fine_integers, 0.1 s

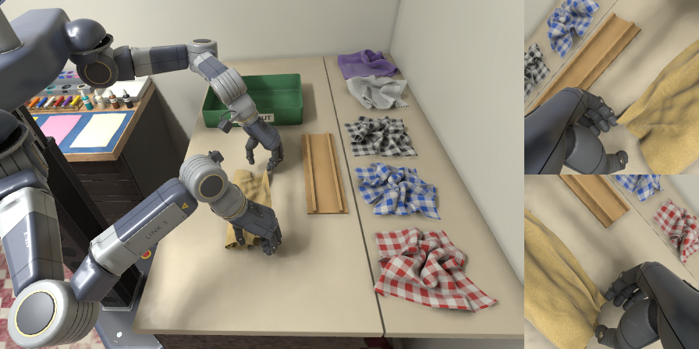R 525 -220 32, -20 -4 -98, 96 20 -21, 34, tips 15 22 124, 21 71 125, 4 71 125, -12 71 122, -28 73 109. L 531 35 32, -21 4 -98, -96 21 21, 34, tips 15 -22 124, 21 -71 125, 4 -71 125, -12 -72 122, -28 -74 109. Base. Camera 602 -637 641, -7 71 -70, 100 4 -7
52469,-21991,3213,-18937,-23283,2431,3358,1490,2250,12448,2137,7093,12525,416,7122,12547,-1233,7143,12193,-2799,7322,10921,53138,3519,3159,18828,-23330,-2476,3422,1460,-2217,12449,2139,-7146,12498,385,-7133,12533,-1248,-7172,12170,-2751,-7368,10944,0,0,0

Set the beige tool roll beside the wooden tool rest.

52501,-23262,3529,-19020,-23381,2261,3381,1510,2289,12460,2133,7100,12522,419,7128,12573,-1229,7130,12191,-2791,7315,10916,53297,4654,3588,18846,-23563,-2183,3402,1476,-2206,12447,2136,-7153,12496,389,-7101,12528,-1245,-7178,12167,-2744,-7387,10944,-2,0,0
